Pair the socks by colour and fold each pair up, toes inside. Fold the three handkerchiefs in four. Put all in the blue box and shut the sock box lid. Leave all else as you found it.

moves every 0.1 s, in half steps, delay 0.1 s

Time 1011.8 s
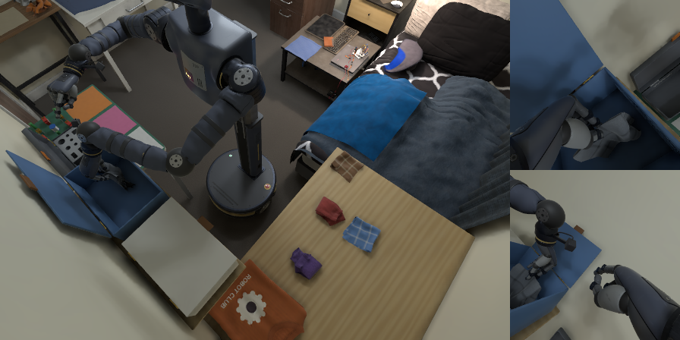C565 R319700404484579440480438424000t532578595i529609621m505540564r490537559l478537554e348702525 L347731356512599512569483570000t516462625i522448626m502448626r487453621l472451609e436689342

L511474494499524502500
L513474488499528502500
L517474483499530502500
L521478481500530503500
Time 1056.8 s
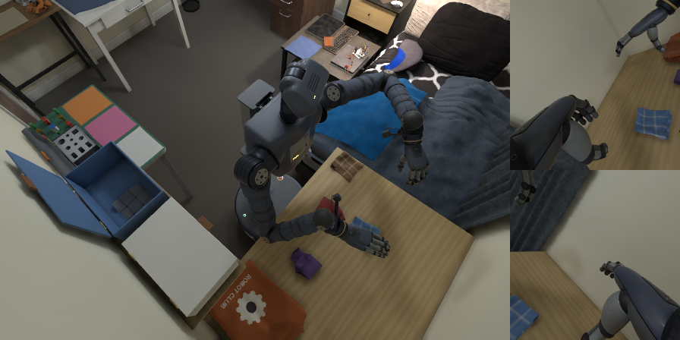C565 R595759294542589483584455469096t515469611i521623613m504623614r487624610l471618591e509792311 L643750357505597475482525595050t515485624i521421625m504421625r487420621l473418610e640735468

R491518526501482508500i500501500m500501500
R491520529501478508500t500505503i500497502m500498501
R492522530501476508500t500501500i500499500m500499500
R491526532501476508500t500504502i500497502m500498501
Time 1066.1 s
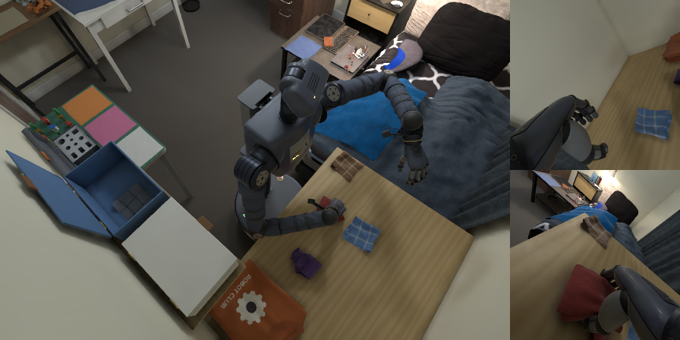C565 R585830347501600501565499576054t515512624i521582626m504582625r488581622l472582610e495796316 L643750357505597476482525595050t515485624i521421625m504421625r487420621l473418610e640735468

Rt501515498i499494499m500496499r500497500l500498500
Rt501511499i500493500m500495500r500496500l500497500
Rt500504500i500495500r500495500l500496500
Rt500503500i500495500m500496500r500495500l500495500
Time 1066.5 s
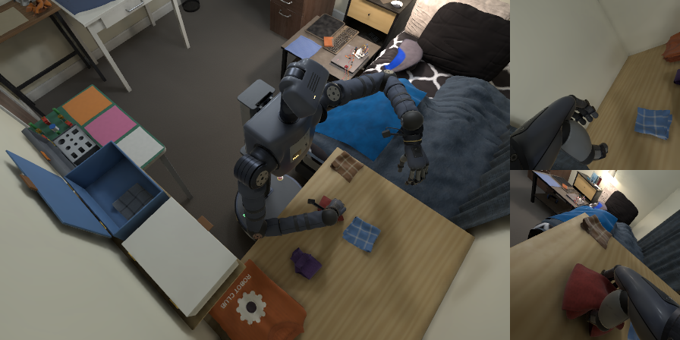C565 R585830347501600501565499576034t516528623i521576625m504577624r488576622l472578610e495797316 L643750357505597476482525595050t515485624i521421625m504421625r487420621l473418610e640735468

Rm500496500r500495500l500495500
Ri500496500r500496500
Rt500507499i500494499m500496500r500497500l500497500
Rt500508498i500494499r500498500
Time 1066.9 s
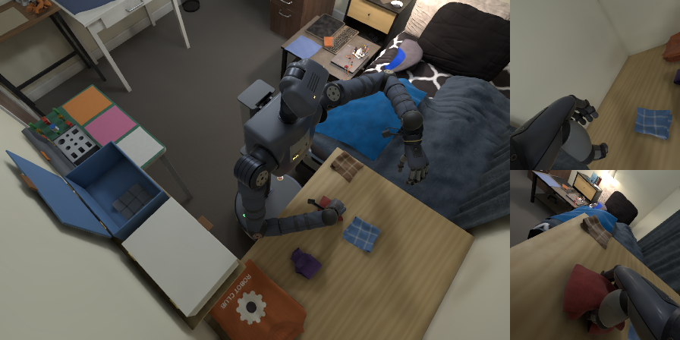C565 R585830347501600501565498576028t516529623i521572625m504572624r488570622l472572610e495797316 L643750357505597476482525595050t515485624i521421625m504421625r487420621l473418610e640735468

Rt501508498i500494499m500496500r500497500l501497500
Rt501507498i500495499
Rm500497500r500497500l500498500
Rt500506499i500495499l500498500
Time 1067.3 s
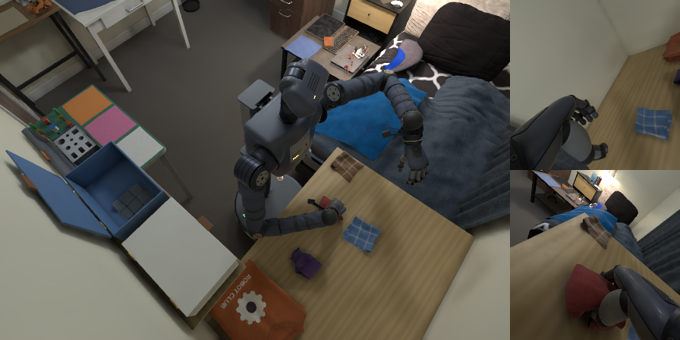C565 R585830347501600501565499576018t516535622i521568624m504568625r488567622l473569610e495797317 L643750357505597476482525595050t515485624i521421625m504421625r487420621l473418610e640735468

Rm500497499r500498500
Ri500495499r500498500l500498500
Rt501506499r500498500
Rt501505499m500498500l500498500
Rt501504499i500496500r500498499
Rt500502499i500497500
Rt500501500r500498500l500499500
Rt500500501i500498500
R500498500t500502500
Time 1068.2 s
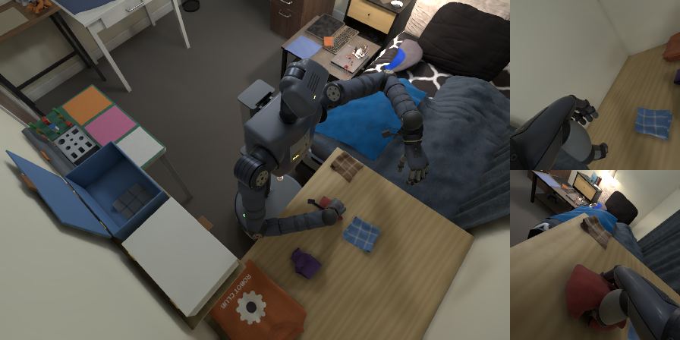C565 R585830347501600501565498576016t515535623i521566625m504565624r488563622l472565610e495797316 L643750357505597476482525595050t515485624i521421625m504421625r487420621l473418610e640735468

R500494500t501508498i500495499m500498500r500498500l500499500
R500488500i500494499m500497500l500498500
R500482500t501506498i500495499
R498478499t500503499i500497499r500498499
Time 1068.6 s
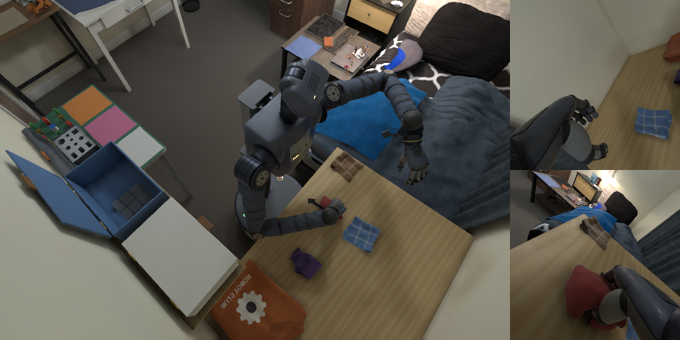C565 R586828347501600501565498576013t515536623i521565625m504564625r487562622l472563610e495796316 L643750357505597476482525595050t515485624i521421625m504421625r487420621l473418610e640735468

R498474499t500501500m500499500l500499500e506500500
R500472500t500501500i500499500e507500501
R499472502t500500501
R500470500500502500500i500499500
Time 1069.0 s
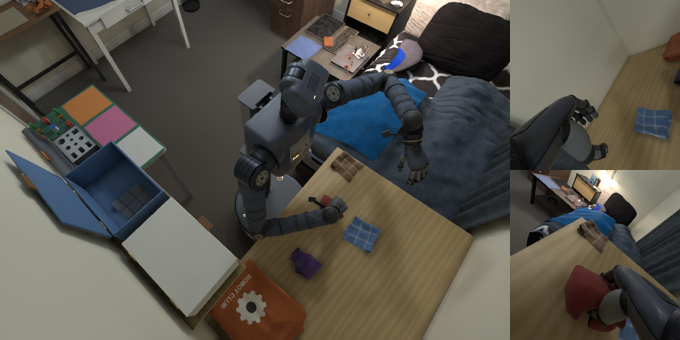C565 R585822347501600501565498576017t515533624i521566625m504564625r487561621l472562610e497796315 L643750357505597476482525595050t515485624i521421625m504421625r487420621l473418610e640735468

R498470499503508500500t500501500r500498500
R498468496501510498500l500499500
R495468493501510498500r500498500
R497468492501512498500t500501500
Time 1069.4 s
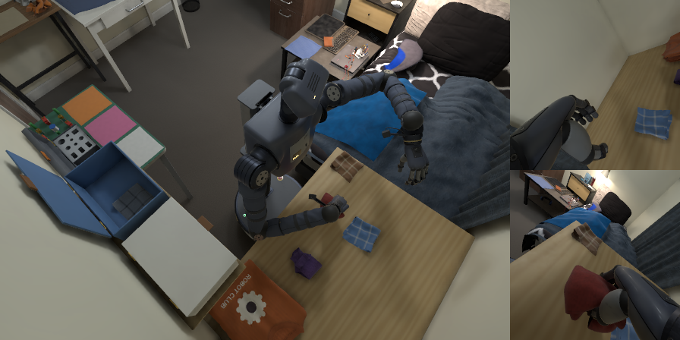C565 R585816346502600502569497572018t515532624i521566625m504564625r487560622l472562610e497796315 L643750357505597476482525595050t515485624i521421625m504421625r487420621l473418610e640735468

R497470492501512498500
R495472490500510500500
R494474489500510500500
R494474489501510498500
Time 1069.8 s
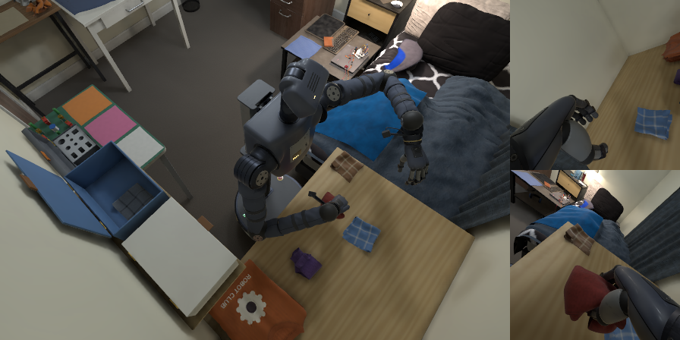C565 R584809344503600502575496566019t514531625i521565625m504564625r487559622l472561610e496795314 L643750357505597476482525595050t515485624i521421625m504421625r487420621l473418610e640735468

R494478489501508498500
R494480489500508500500
R495484490500506500500
R498488493502504501500
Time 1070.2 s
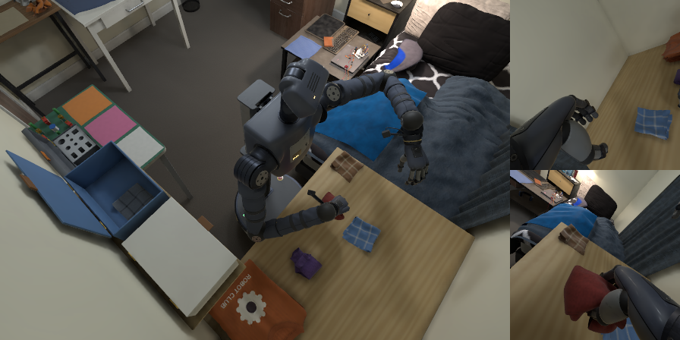C565 R583804342504600503579495561019t514531625i521565625m504564625r487559622l472561610e495795313 L643750357505597476482525595050t515485624i521421625m504421625r487420621l473418610e640735468

R498492496
R500496500501502498500
hold
hold
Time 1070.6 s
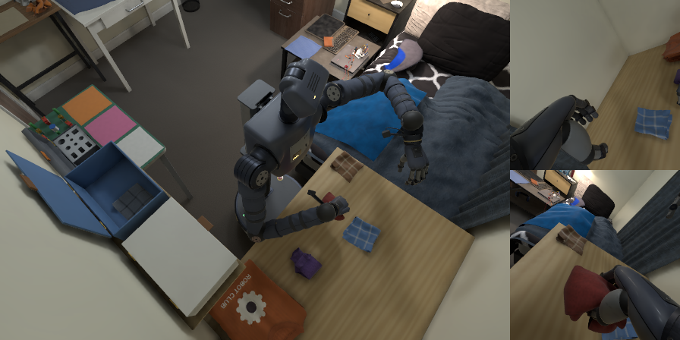C565 R583803341504600504580495559019t514531625i521565625m504564625r487559622l472561610e495795313 L643750357505597476482525595050t515485624i521421625m504421625r487420621l473418610e640735468

R501494490500504500500 L500504497502502501500
R505486478500508497500 L500510494503504500500
R508480472501512496500e500500500 L499516492503506500500
R507478467501514496500 L499520489504506501500
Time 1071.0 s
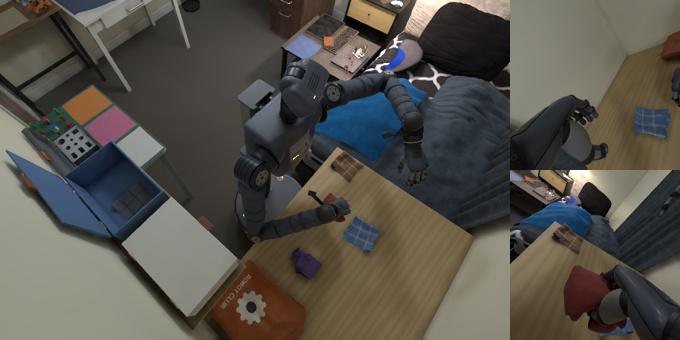C565 R583801338506600503583493556019t514531625i521565625m504564625r487559622l472561610e495794312 L643751356504597477484524596050t515485624i521421625m504421625r487420621l473418610e641735467

R507476464501516496500 L499522489506508500500
R510472461502516494500 L498526487506508500500
R511470457502518494500 L496530486506508500500
R509468455502520494500 L497532485506510500500
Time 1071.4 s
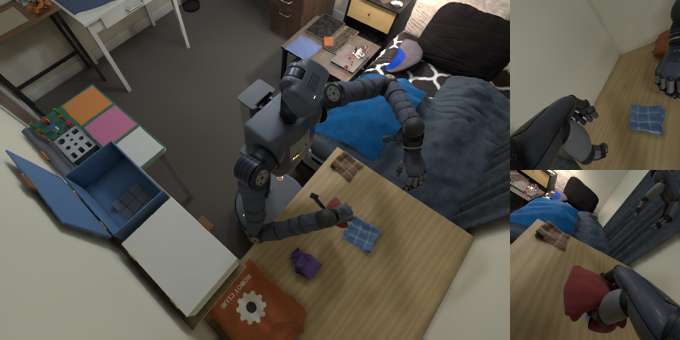C565 R586794329511599504589489544018t514531625i521565625m504564625r487559622l472561610e495793310 L642758353503598481491519598050t515485624i521421625m504421625r487420621l473418610e642738463

R509466453502522494500 L497536485507510501500
R509462453504522493500 L496540483507510501500
R509460453504524493500 L494542482507512501500
R509460453502524491500 L493544481507512501500
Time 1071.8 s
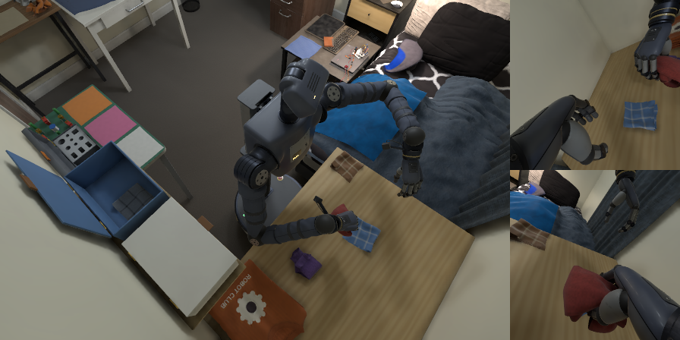C565 R588786319516599505595483527018t514531625i521565625m504564625r487559622l472561610e497792308 L641767350501599486499514599050t515485624i521421625m504421625r487420621l473418610e643742458

R508460454501524493500 L490546481507512501500
R505458454501524493500e515496495 L490548481508512499500
R505456454499524492500 L490550481507514498500
R505458457499524492500 L489552480507516498500
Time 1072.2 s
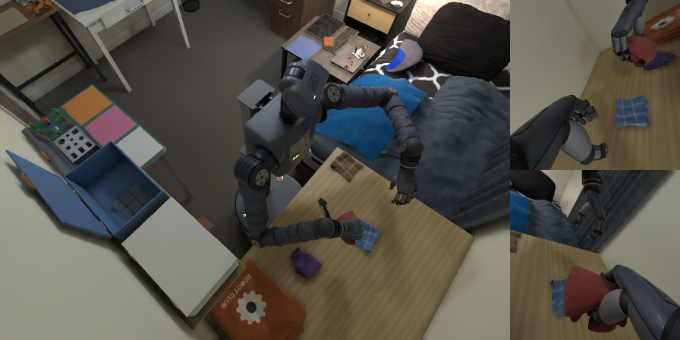C565 R590778309522597502597478512018t514531625i521565625m504564625r487559622l472561610e498791306 L639776346499600492507508599050t515485624i521421625m504421625r487420621l473418610e643746453

R505458460499522492500 L489554480510516498500
R504458461499522492500 L489554480510516498500
R504458461499522492500 L489554480507514498500
R503460466499520492500 L487554481507514498500
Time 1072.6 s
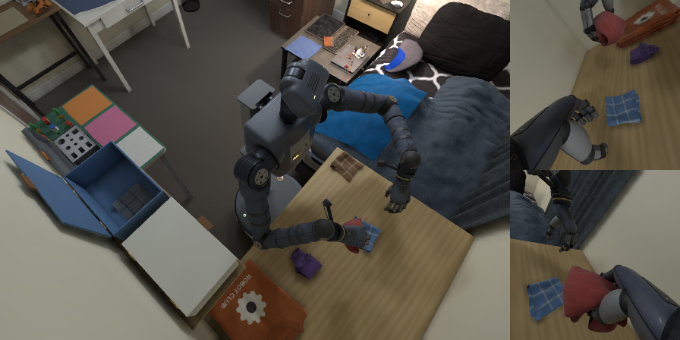C565 R591768299529596497595471493018t514531625i521565625m504564625r487559622l472561610e503789303 L637789341500600499521501598050t515485624i521421625m504421625r487420621l473418610e643752444

R502462470499520492500 L486552483507514498500
R501466472498518493500 L486550483507512498500
R501468474498516493500 L487546484506510500500
R501470477500514494500 L489540485504510498500
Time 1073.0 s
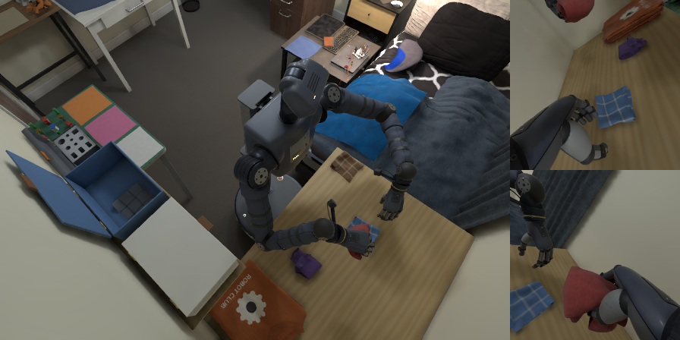C565 R592760292534594492592465481018t514531625i521565625m504564625r487559622l472561610e506786301 L634801338501600504530496595050t515485624i521421625m504421625r487420621l473418610e641756437

R500476482500512494500 L492534488504508498500
R500480487500510497500 L494530489504506498500e499504480
R501488493500506497500 L491526489503506500500
L489522488501504498500
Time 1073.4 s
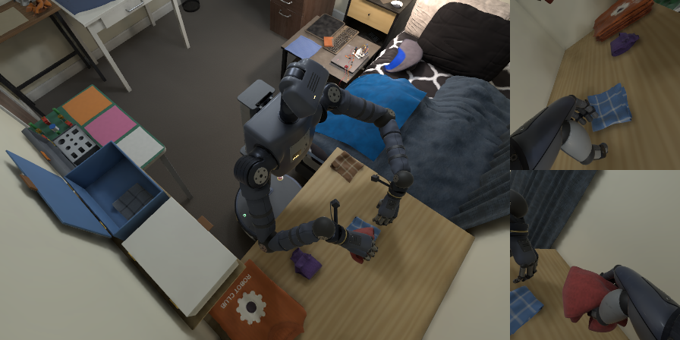C565 R592756289536593490589463474018t514531625i521565625m504564625r487559622l472561610e508785300 L632807336502600507535493594050t515485624i521421625m504421625r487420621l473418610e641758434

L486528485501504498500
L487532484501504498500
L489536485501506498500
L490540487503506500500
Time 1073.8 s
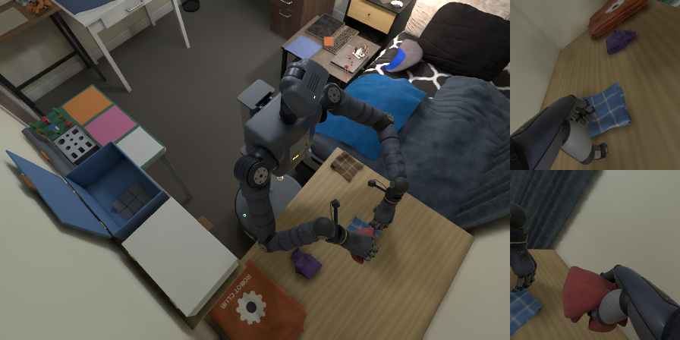C565 R592756289536593490589462474018t514531625i521565625m504564625r487559622l472561610e508785300 L630813332503600508538491592050t515485624i521421625m504421625r487420621l473418610e639760429

L492544491503504500500
L495544496501504498500
L498542499
L500538500
